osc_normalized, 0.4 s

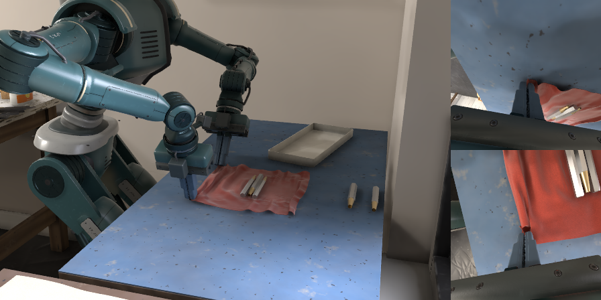R 277 -297 21, 5 34 -94, 99 -17 0, 2. L 307 -81 18, -9 -51 -85, 99 -15 -1, 2. Base. Camera 502 -1342 475, -13 94 -32, 99 15 1

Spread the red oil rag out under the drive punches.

[-0.079, -0.003, 0.051, 0.085, -0.025, 0.000, 1.00, -0.053, 0.017, 0.055, 0.000, 0.000, 0.000, 1.00, 0.000, 0.000, 0.000]
